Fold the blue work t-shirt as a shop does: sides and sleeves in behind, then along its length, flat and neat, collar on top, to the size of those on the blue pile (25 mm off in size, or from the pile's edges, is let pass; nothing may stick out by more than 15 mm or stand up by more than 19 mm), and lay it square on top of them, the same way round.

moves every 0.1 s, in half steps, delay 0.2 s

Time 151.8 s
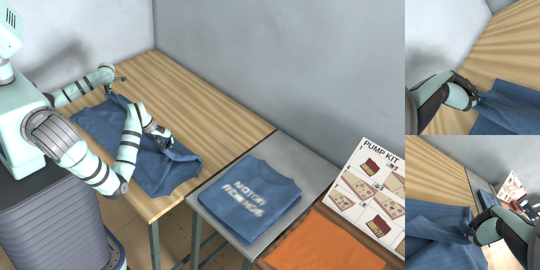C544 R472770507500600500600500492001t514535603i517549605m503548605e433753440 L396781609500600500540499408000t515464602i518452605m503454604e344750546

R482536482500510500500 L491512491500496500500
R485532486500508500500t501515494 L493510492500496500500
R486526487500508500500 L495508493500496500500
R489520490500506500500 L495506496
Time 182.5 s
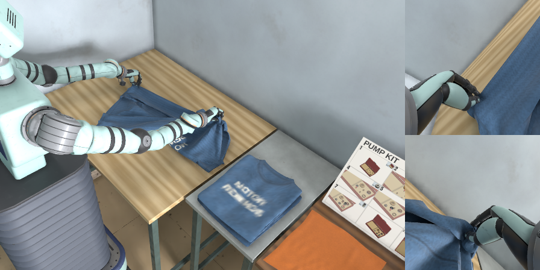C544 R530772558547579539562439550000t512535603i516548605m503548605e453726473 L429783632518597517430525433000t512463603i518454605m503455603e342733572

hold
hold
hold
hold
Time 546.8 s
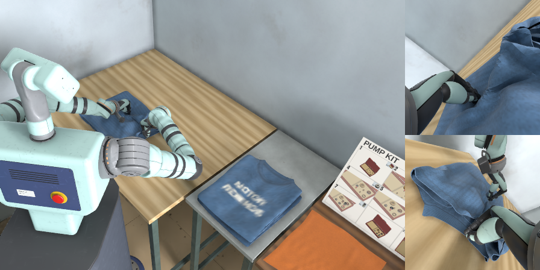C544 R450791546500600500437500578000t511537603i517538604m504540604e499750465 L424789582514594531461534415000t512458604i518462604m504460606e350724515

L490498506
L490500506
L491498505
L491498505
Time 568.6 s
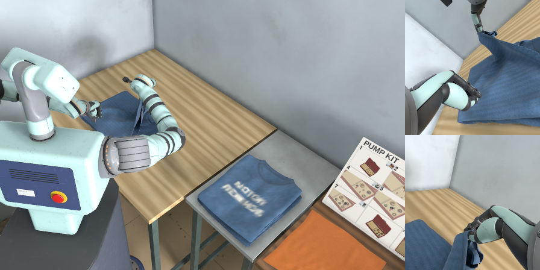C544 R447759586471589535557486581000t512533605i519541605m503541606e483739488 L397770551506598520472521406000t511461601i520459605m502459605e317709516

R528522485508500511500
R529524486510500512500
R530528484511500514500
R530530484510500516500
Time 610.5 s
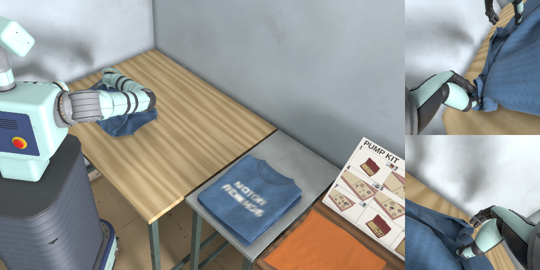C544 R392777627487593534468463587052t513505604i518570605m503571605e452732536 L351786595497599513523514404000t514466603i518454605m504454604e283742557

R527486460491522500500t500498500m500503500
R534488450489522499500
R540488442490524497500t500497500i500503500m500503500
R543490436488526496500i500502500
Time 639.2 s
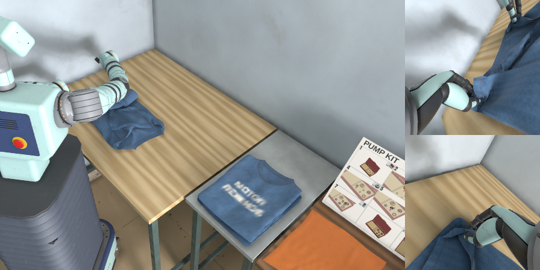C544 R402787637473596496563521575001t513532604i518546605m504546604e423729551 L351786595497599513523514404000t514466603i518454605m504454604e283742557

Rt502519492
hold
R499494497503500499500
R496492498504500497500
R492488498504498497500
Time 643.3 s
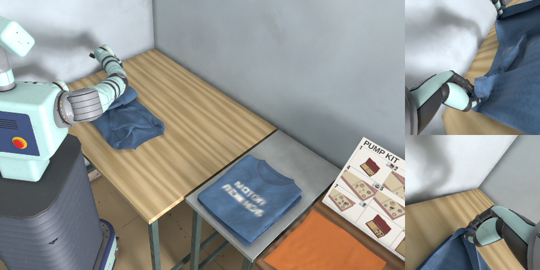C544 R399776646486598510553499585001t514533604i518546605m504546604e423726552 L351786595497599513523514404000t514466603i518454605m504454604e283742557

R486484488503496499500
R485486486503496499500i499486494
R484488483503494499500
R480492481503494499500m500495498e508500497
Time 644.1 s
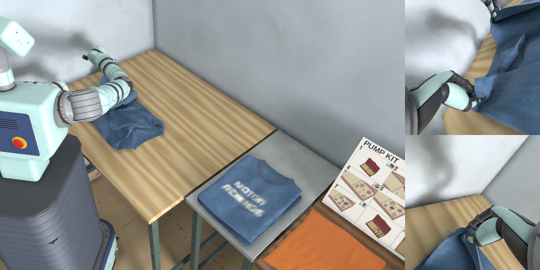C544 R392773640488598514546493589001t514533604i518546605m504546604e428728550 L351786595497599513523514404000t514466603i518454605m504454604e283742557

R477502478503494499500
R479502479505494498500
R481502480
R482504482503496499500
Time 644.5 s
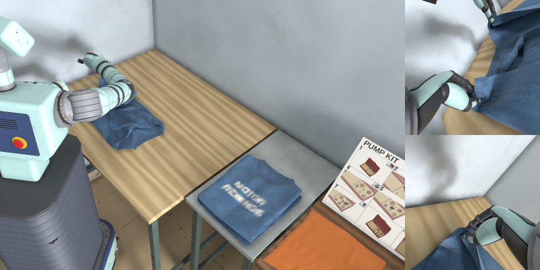C544 R387774636488598517542490590001t514533604i518546605m504546604e429731548 L351786595497599513523514404000t514466603i518454605m504454604e283742557

R484508483503494499500
R486510484503496499500
R488510488503498499500
R490508488503496499500
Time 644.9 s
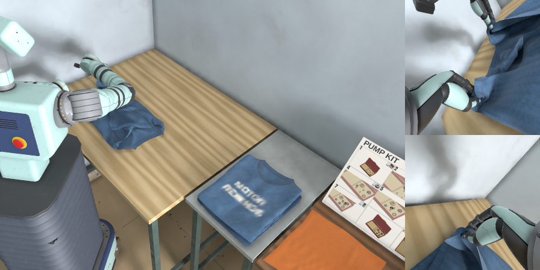C544 R384776633489598518539487591001t514533604i518546605m504546604e429734546 L351786595497599513523514404000t514466603i518454605m504454604e283742557

R490508488503496499500
R494508490503498499500
R495504493
R495502496
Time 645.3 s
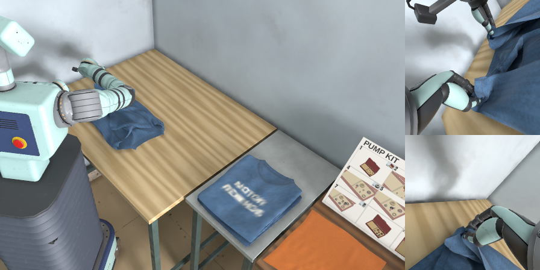C544 R382778631489597520537486592001t514533604i518546605m504546604e429736546 L351786595497599513523514404000t514466603i518454605m504454604e283742557

R497500496
hold
hold
hold
hold
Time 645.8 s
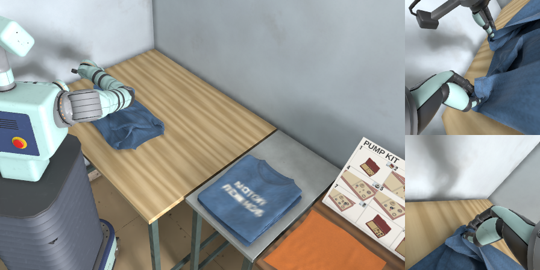C544 R381779630489597520537485592001t514533604i518546605m504546604e429737545 L351786595497599513523514404000t514466603i518454605m504454604e283742557

R499496497
R498498495
R496500494496502498500
R495500493494504499500
R491500491493506501500
R489502490491508500500
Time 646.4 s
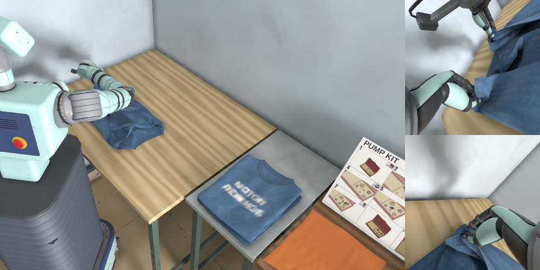C544 R381780630490598518538487592001t514533604i518546605m504546604e428737545 L351786595497599513523514404000t514466603i518454605m504454604e283742557

R488504488490508502500
R486504487490508502500
R485504486488508501500
R486504484487510500500
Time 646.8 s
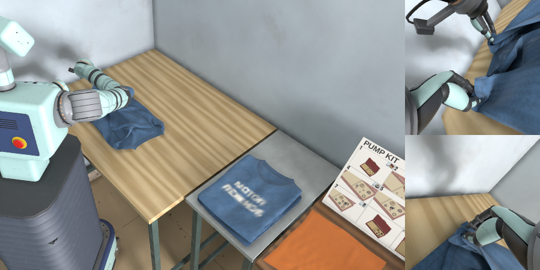C544 R378781628489599512543494590001t514533604i518546605m504546604e425737546 L351786595497599513523514404000t514466603i518454605m504454604e283742557

R482506482489510499500
R484504483491510500500
R486504484491510500500
R485504486491508500500e479494507
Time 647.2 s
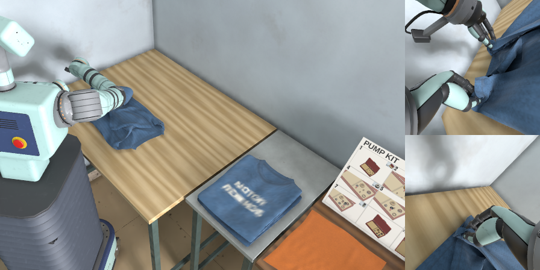C544 R375783624490599503550502586001t514533604i518546605m504546604e418738546 L351786595497599513523514404000t514466603i518454605m504454604e283742557

R486502487494506499500
R490500488494506499500
R494498490
R496498494497502501500
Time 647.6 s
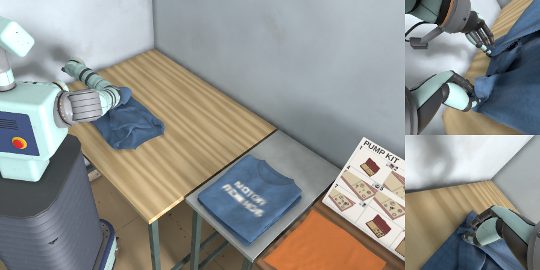C544 R372784621490600499555506584001t514532604i518546605m504546604e416738547 L351786595497599513523514404000t514466603i518454605m504454604e283742557

hold
hold
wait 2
R495496493
R492496489t500514495i499490496m499497499
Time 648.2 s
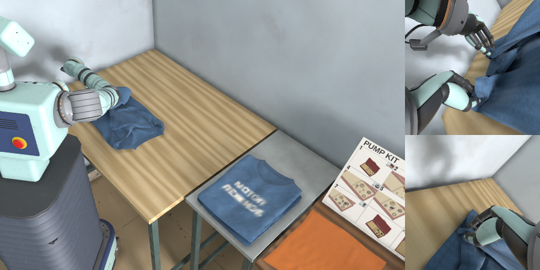C544 R371785621490599497556508582001t514532604i518546605m504546604e414738547 L351786595497599513523514404000t514466603i518454605m504454604e283742557

R492496489t499502499i499500499m499504500
R494496490500502500500t499498501i499503500m499504501
R495496491t499490500i499510500m500510500
R497496492t499486500i500513500m500511500
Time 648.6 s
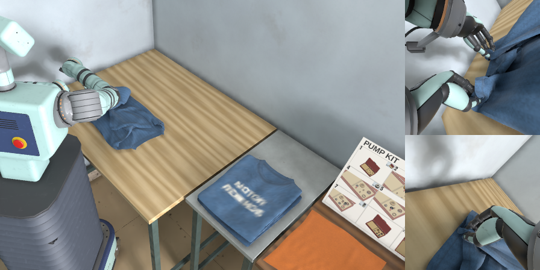C544 R370785619490599497556508582001t514532604i518546605m503547605e414738547 L351786595497599513523514404000t514466603i518454605m504454604e283742557

Rt500490500i500510500m500508500
R499496497t500495500i500504500m500503500
R493496501
R485494504t500501500
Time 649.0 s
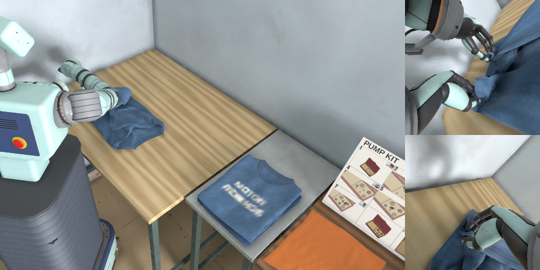C544 R369784618490599497557508582025t513521604i517559605m503558605e413739546 L351786595497599513523514404000t514466603i518454605m504454604e283742557

R479490507
R477486511
R481478515
R488466516
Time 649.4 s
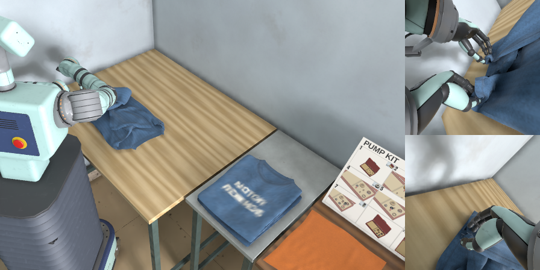C544 R366784619490599497557509582024t513521604i517558605m503558605e410737547 L351786595497599513523514404000t514466603i518454605m504454604e283742557

R503460517
R514462516
R513474509
hold
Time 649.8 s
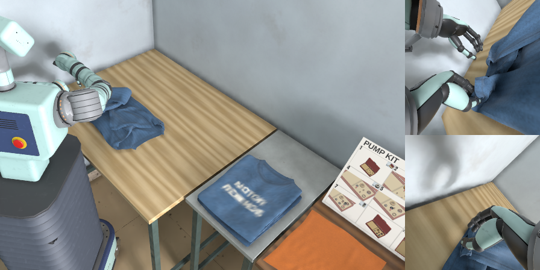C544 R364777624490599497557509582024t513521604i517558605m503558605e406732550 L351786595497599513523514404000t514466603i518454605m504454604e283742557

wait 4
R502498496
hold
hold
hold
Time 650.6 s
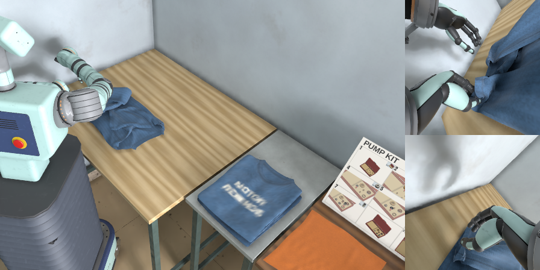C544 R365775625490599497557508582024t513521604i517558605m503558605e407732551 L351786595497599513523514404000t514466603i518454605m504454604e283742557

R503496499500498500500t500494500i500506500m500506500
R504496500500496500500t500488500i500511500m500512500
R504496500500494500500t500488500i500512500m500512500
R506498501501490498500t500491500
R508498502501486498500
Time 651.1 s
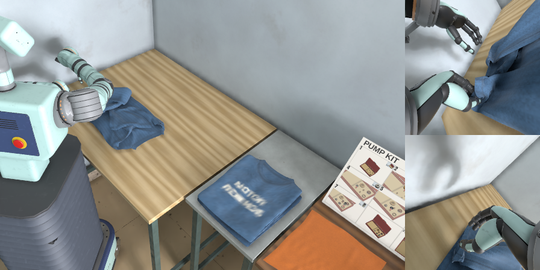C544 R366775625490599497555508583038t513514604i517565605m503565605e407731551 L351786595497599513523514404000t514466603i518454605m504454604e283742557

R510496503501484498500
R513496504501480498500
R513498506499478497500
R514498507499476497500
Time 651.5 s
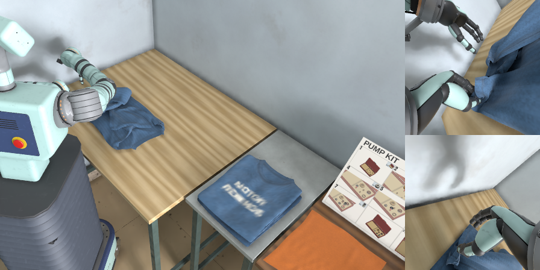C544 R367775626492600496545507589049t513508604i517571605m503570605e410731551 L351786595497599513523514404000t514466603i518454605m504454604e283742557

R514498507501472498500e523490503
R514500507501470498500e525488503
R514500507499470497500
R514502507499468497500
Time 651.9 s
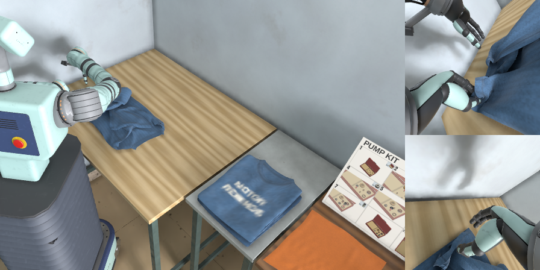C544 R371776629495600494524507597050t513508604i517571605m503570605e416730551 L351786595497599513523514404000t514466603i518454605m504454604e283742557

R514500507499466497500
R513502506499466497500
R513502506501468498500
R511504505501466498500
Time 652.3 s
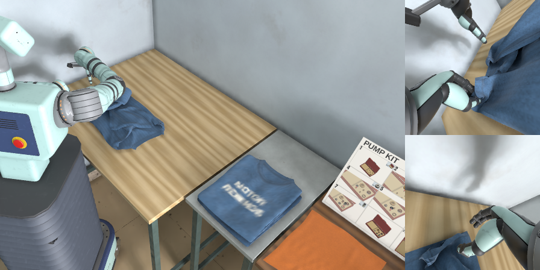C544 R374777631500600493498507600050t513508604i517571605m503570605e420729551 L351786595497599513523514404000t514466603i518454605m504454604e283742557

R509508504501466498500
R507510504503468499500
R507510504503470499500
R508512502501470498500
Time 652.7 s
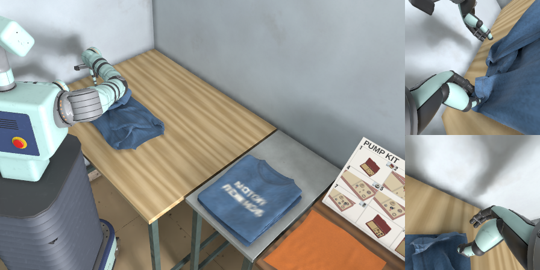C544 R376779633503600494473506596050t513508604i517571605m503570605e422729551 L351786595497599513523514404000t514466603i518454605m504454604e283742557

R506512501501472498500
R504512502501474498500
R503512499501476498500
R503510499500480500500
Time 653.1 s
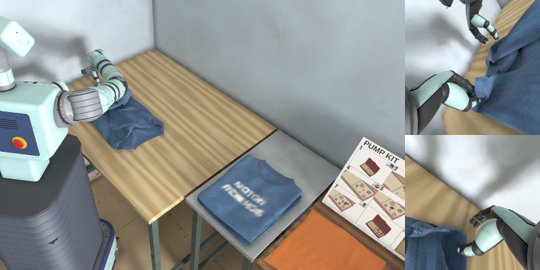C544 R378783634505600496452506588050t513508604i517571605m503570605e421729551 L351786595497599513523514404000t514466603i518454605m504454604e283742557

R503508499500482500500
R501504498501486498500
R499504497501490498500
R499502497500492500500
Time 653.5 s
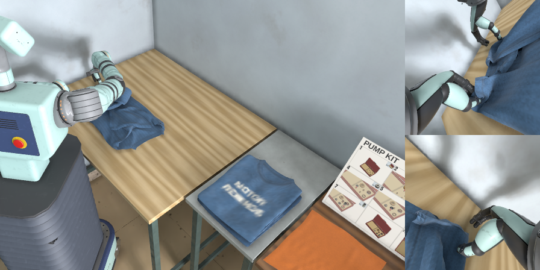C544 R378785634506600496442507581050t513508604i517571605m503570605e419729551 L351786595497599513523514404000t514466603i518454605m504454604e283742557

hold
R502496496500498500500
hold
hold
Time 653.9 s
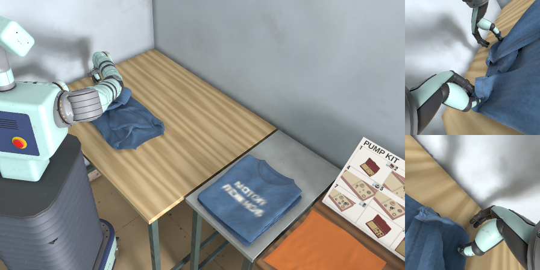C544 R378786634507600497437507578050t513508604i517571605m503570605e417728552 L351786595497599513523514404000t514466603i518454605m504454604e283742557

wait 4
R500494496
hold
hold
hold
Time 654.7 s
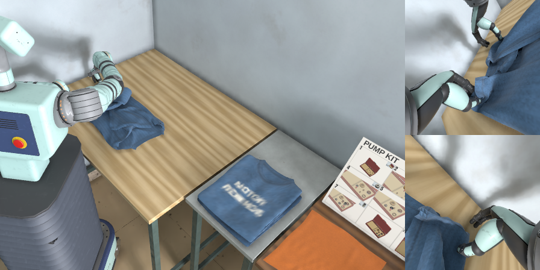C544 R378786634507600497437507578050t513508604i517571605m503570605e418728552 L351786595497599513523514404000t514466603i518454605m504454604e283742557

R498498495
R496500494
R495504493
R493506492
R493506492501502498500
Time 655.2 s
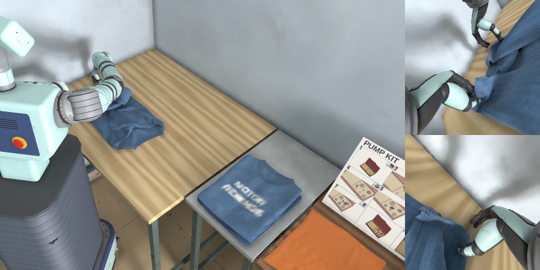C544 R378787634507600497437507578050t513508604i517571605m503570605e417729551 L351786595497599513523514404000t514466603i518454605m504454604e283742557

R493506492
R495504493
R496500494
R498498495
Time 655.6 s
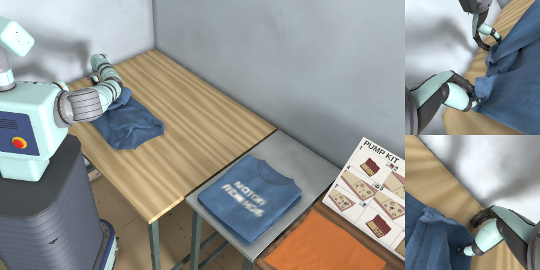C544 R376789633507600497438507578050t513508604i517571605m503570605e417730551 L351786595497599513523514404000t514466603i518454605m504454604e283742557

hold
hold
R499496497
hold
R500498496
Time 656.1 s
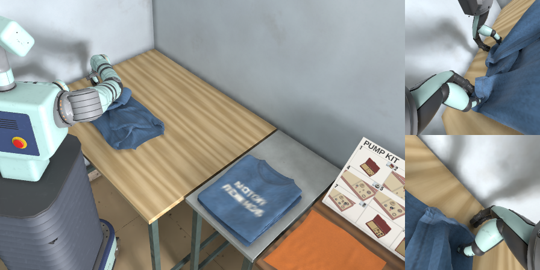C544 R376789633507600497438507578050t513508604i517571605m503570605e417730551 L351786595497599513523514404000t514466603i518454605m504454604e283742557

R500500496
R500500496
R500500496
R502500496
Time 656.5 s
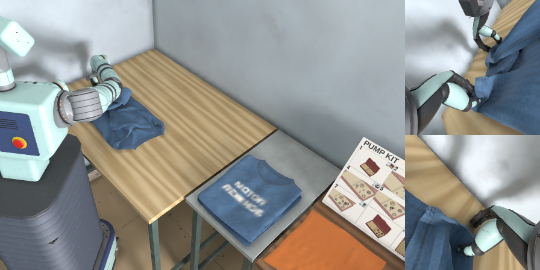C544 R376790633507600497438507578050t513508604i517571605m503570605e417730551 L351786595497599513523514404000t514466603i518454605m504454604e283742557

R502502496
hold
R501496498
hold
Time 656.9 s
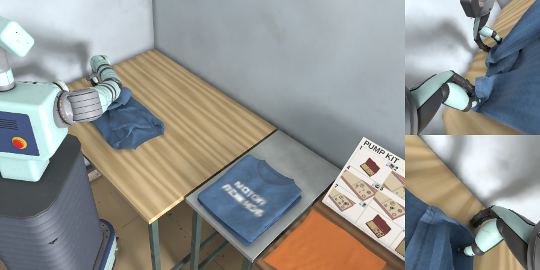C544 R376790633507600497438507578050t513508604i517571605m503570605e416731551 L351786594497599513523514404000t514466603i518454605m504454604e283742557

hold
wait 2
R500498496i501500500
hold
hold
